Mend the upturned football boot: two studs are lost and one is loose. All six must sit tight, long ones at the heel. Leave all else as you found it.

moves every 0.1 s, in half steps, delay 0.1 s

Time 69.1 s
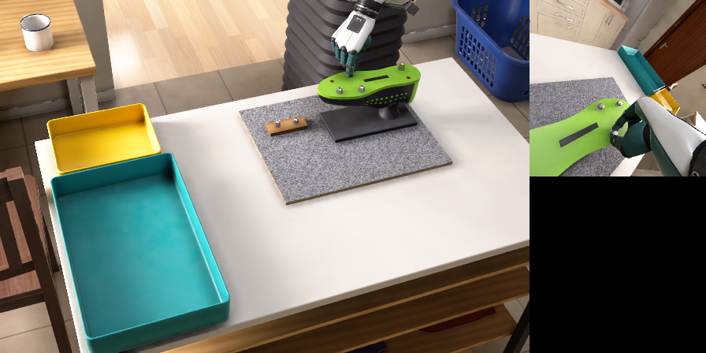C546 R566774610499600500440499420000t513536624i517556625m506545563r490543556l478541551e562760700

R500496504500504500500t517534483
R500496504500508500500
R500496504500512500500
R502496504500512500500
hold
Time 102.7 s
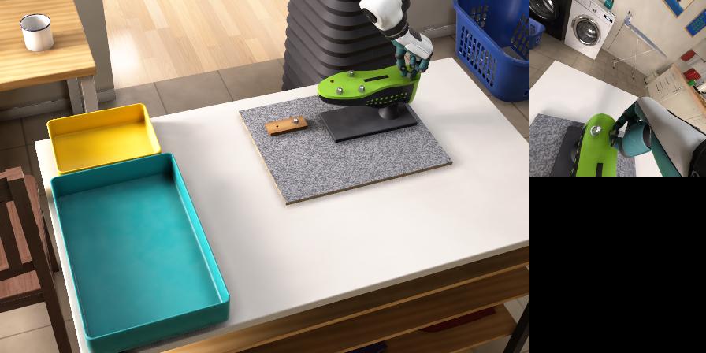C546 R601773609500600500598500482000t514535624i516557625m506544569r491540561l479540555e560747685

R500496502500618500500
R500496502500618500500m500500497r500501497l500501498
R500498502500618500500
R500498502500618502500
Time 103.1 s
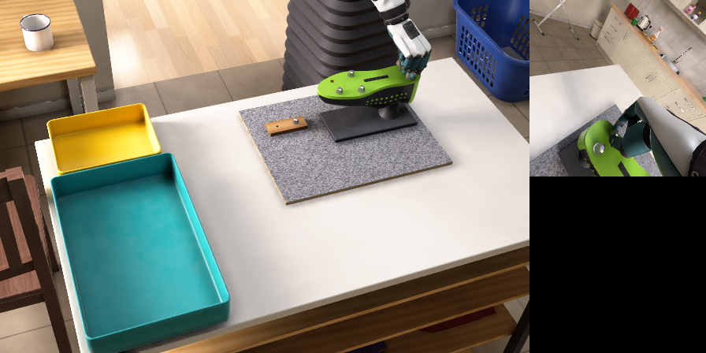C546 R601773609501600501554500416000t515535624i516557625m506544565r491541557l479540552e567757698

R500496504500620502500m500501497r499501499l500501499
R500496504500620502500
R500498504500620504500
R500498504500620504500r500502499
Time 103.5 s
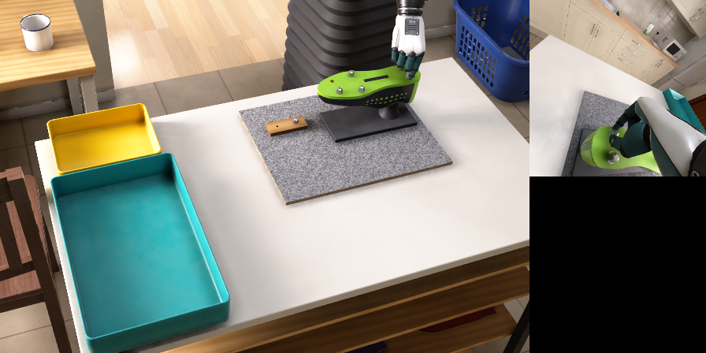C546 R601773609501600500475501403001t515535624i516557625m506545563r490542557l478541552e582755703

R500496504500618504500
R500496504500614502500
R500496504500606502500
R500496504500594500500t502510497i502490496
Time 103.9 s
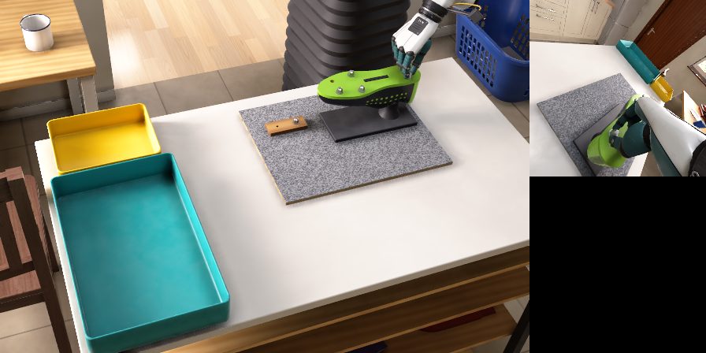C546 R601773609500600500414500449001t515535624i516557625m506545562r490543556l478542551e591741695

R498496504500562500500t501504499i501496499
Rt500499500i500501500
R500496504500490500500t500497500i499503500
R500496504500464500500t500496500i499505500
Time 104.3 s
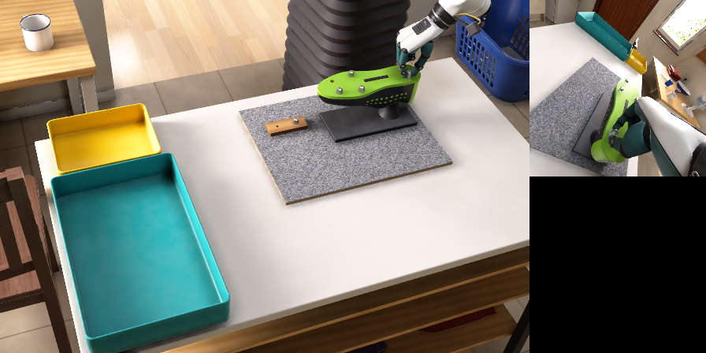C546 R601773609500600500404500471004t515533624i516559625m506545562r490543556l478541551e592734690

R500498504500434500500t500494500i499508500m500499504r500498503l500499502
R502496502500410500500t500496500i499506500m500500505r500499503l501497503
R502498504500392500500m500497506r500498506l500498505
R502496504500384500500m500499506r500499503
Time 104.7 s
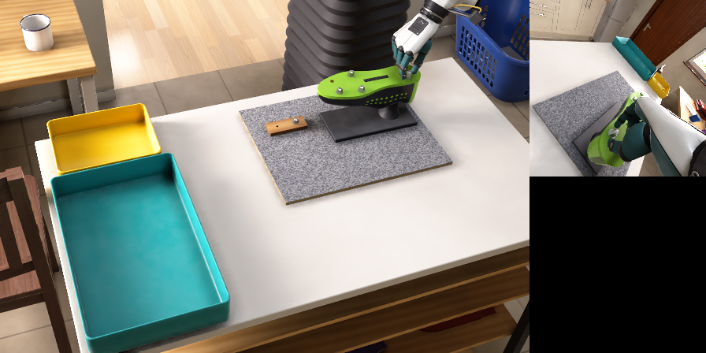C546 R601773609500600501435501424012t515528624i515566625m506544567r490542559l479539554e588748699

R498496502500382500500m500501504l500500503
R498496500498380500500m500501504r500500502
R500496502498380498500l501500502
R502496502500380498500r500500502
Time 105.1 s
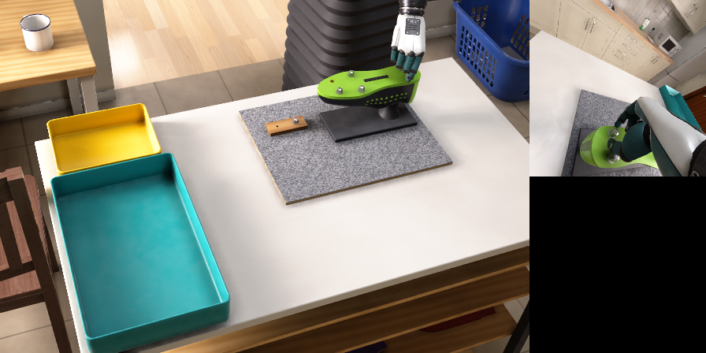C546 R601773609500600500511500401012t515528624i515566625m507544572r490541563l478539558e577757703

R502496502500380498500m500500502r500500502l501500502
R502496504500380500500r500500502
R502496504500380498500r500500502l500500501
R500496504502380498500
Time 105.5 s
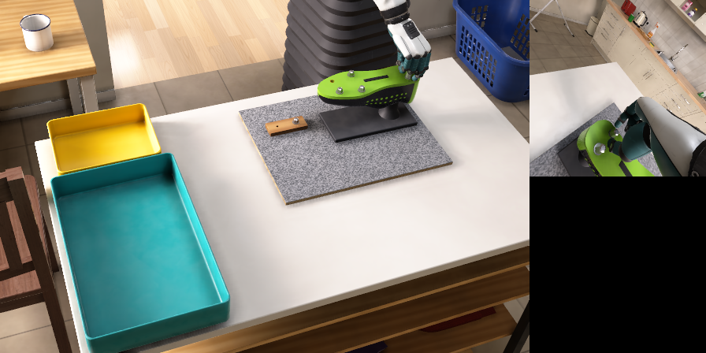C546 R601773609499600499581500441012t515528624i515566625m507544574r490541565l479539559e562755693

R500496502502384498500r500499501
R500494502502392500500
R500494504502410498500
R501492506502446498500
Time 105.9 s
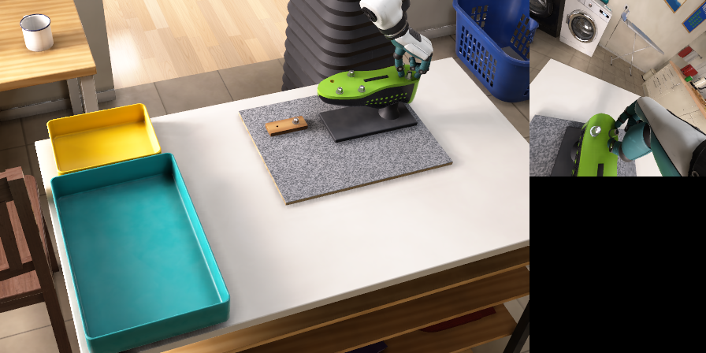C546 R601773609500600500599500511012t515528624i515566625m507544574r490540566l479539560e562740680

hold
hold
R498496502500500500500
hold
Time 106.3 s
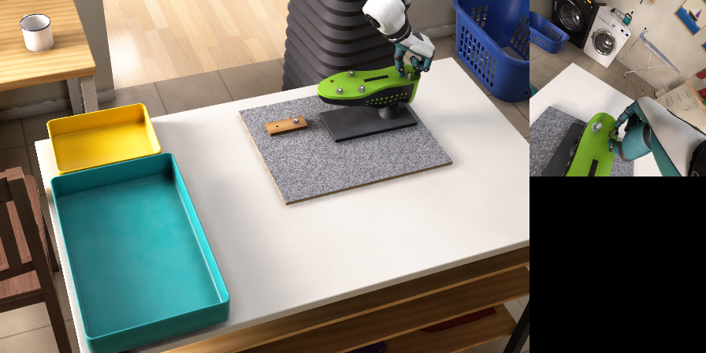C546 R601773610501600500598499520012t515528624i515566625m507544574r490540566l479539560e563737678

hold
hold
R502496504
hold
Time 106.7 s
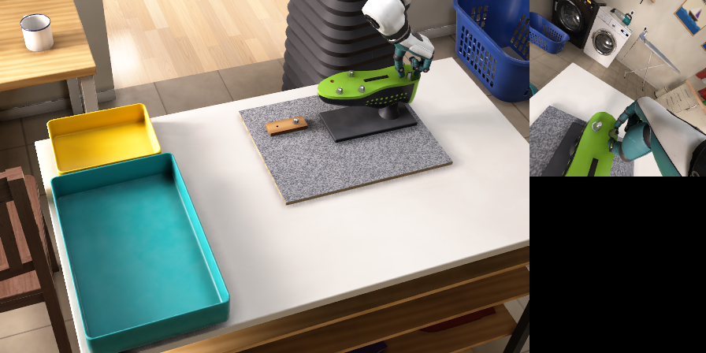C546 R601773609501600500598499520012t515528624i515566625m507544574r490540566l479539560e563737678

hold
hold
R502496504500486500500t500504500i500495500
R502498504500472500500
Rt500504500i500495500
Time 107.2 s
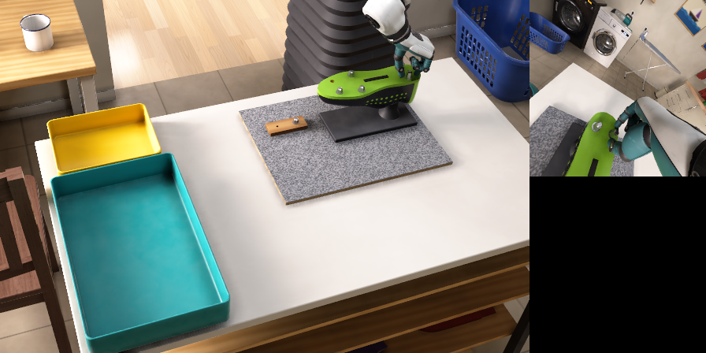C546 R601773609501600500597499525009t515530624i515564626m507544574r490540566l479539560e564734676

Rt500504500i501495500
Rt500504500i501495500
R500494504498506502500t500501500i500499500
R500496504498532502500t501504498i501496498m500500499r500500499l500500499
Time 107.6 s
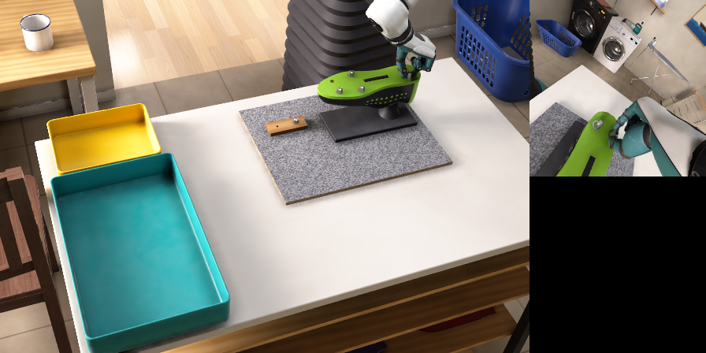C546 R601773609500600500595499531003t515533625i516558626m507544574r490540566l479539560e565733676

R502496504500562500500t501508497i501492496m500500497r500500497l501500497
R500498504500582500500t502512496i502489496
R500496504500596500500t502511497m500500497r500500497
R502496504500608500500m500500497r500500497l501500497
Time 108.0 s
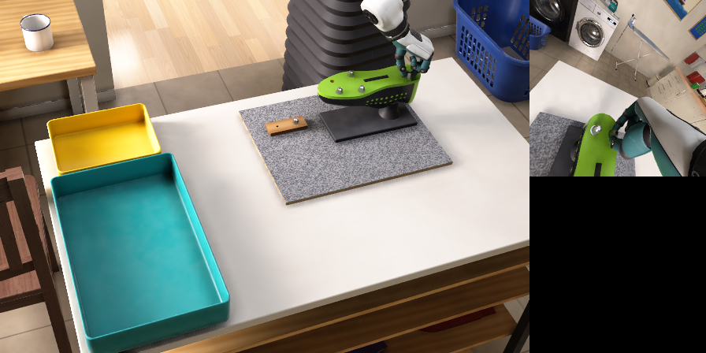C546 R601773609499600500599501489001t514534624i516557624m507544572r490540563l479539557e560748685

R502496504500616500500m500500497
R502498504500616500500t503510497i501489496m500500497r500500497
R502498504498616500500m500500497r500500497l500500498
R502498504500616502500
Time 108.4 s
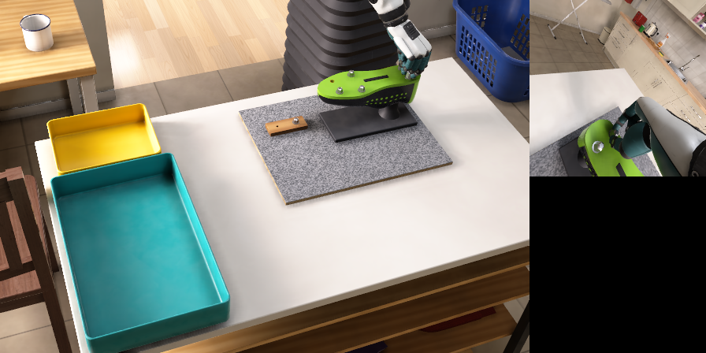C546 R601773609501600501562500421001t514535624i516557625m507544568r491540560l480539554e568758698

R500496504500616502500t503511497m500500497r500501498l500501498
R500496504500616502500
R502496504500616504500m500500497r499501499
R502498504502616504500
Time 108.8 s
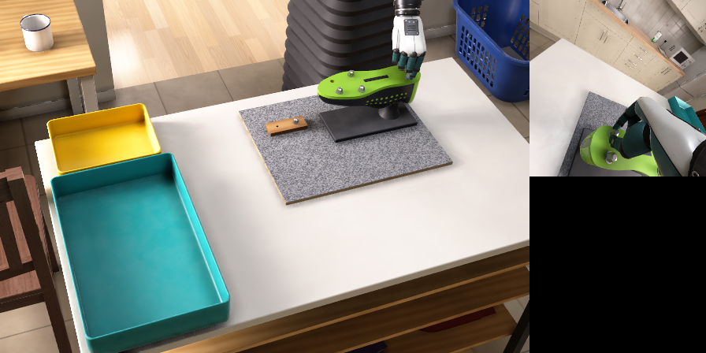C546 R601773609501600500486500401001t515535624i516557625m507544565r491541558l479540552e582755703

R502498504500616504500m500501498r499501499l500501499
R502496504500614502500
R502496504500604502500
R502496504502594502500t502510497r500501499l500501499
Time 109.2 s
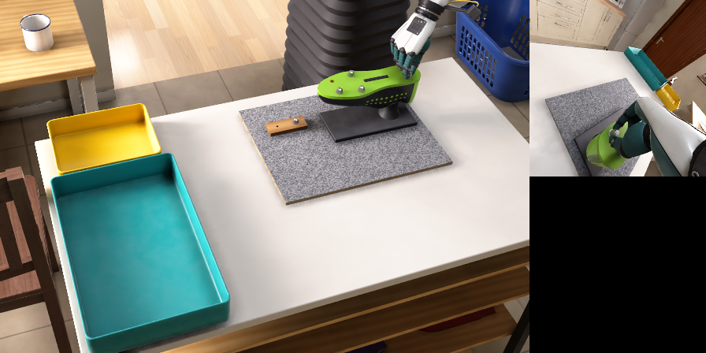C546 R601773609501600499420500440001t515535624i516557625m507545563r490541557l479541552e591742695

R502496504502568502500t501505499i501495499
Rt501500500i500501500r500499500l500499500
R501496506502496500500t501498500i500502500r500499501l500499501
R501496506500470500500t501495500i500504500
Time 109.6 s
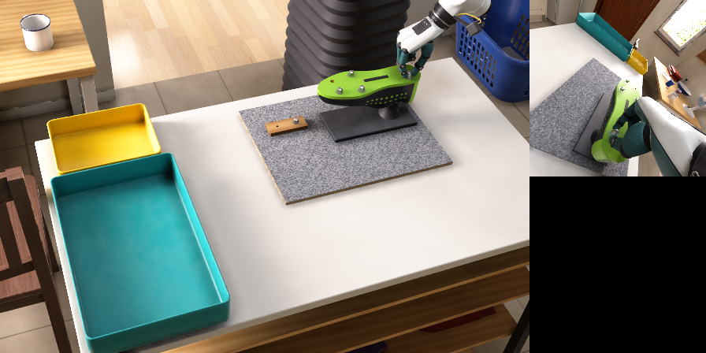C546 R601773609500600500403500474003t514534624i516559625m507545563r490541556l478541551e593734690

R500498504500440500500i499504500
R502498502500414500500
R500498504500394500500t500498500i499502500m500498503r500500502l501500502
R500496504500386500500t500498500i500502500m500499503r500500504
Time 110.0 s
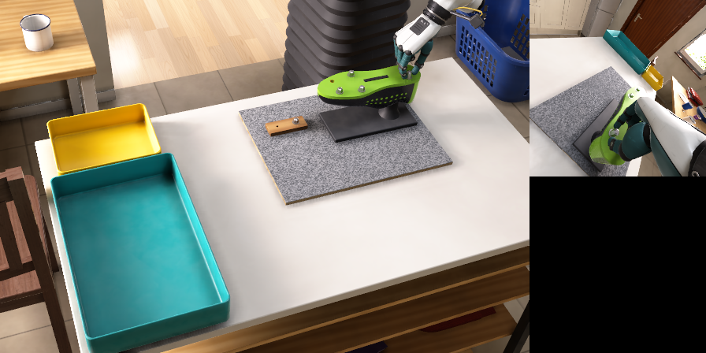C546 R601773609500600500425501434009t515530624i515563625m507545563r490541557l478541552e589748699

R500496502498382500500i500502500m499499508l501499505
R500496502498380500500r500499506
R500496502500382500500m500500504l500500503
R500496502500380500500m500500502r500500504l500500502
